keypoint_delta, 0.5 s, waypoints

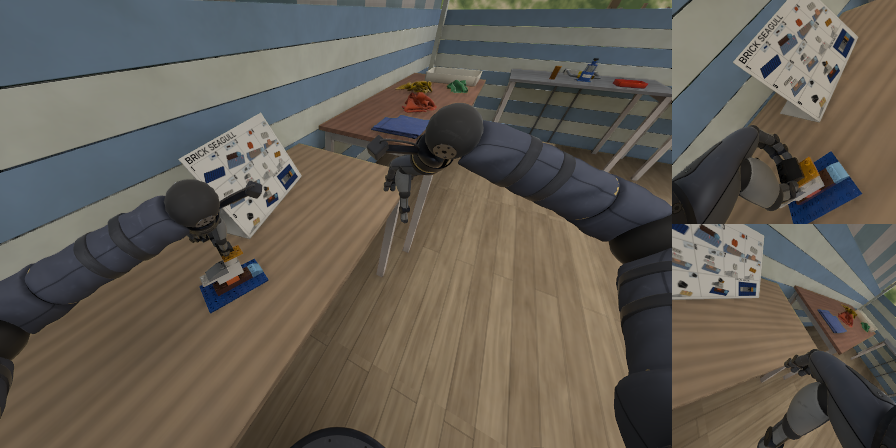R 137 319 433, 0 100 0, -11 0 99, 96, tips 15 -12 123, 21 106 124, 4 106 125, -13 107 122, -28 104 102. L -273 414 381, 0 100 0, 62 0 -78, 27, tips 15 -26 124, 24 -67 125, 6 -68 125, -10 -42 56, -22 -42 51. Base. Camera 561, 0 67 74, 100 0 0

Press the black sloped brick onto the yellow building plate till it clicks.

R500500500 L500506499491499513509499489t501487497i499507498m500507498r500500500l500500500 B500500500
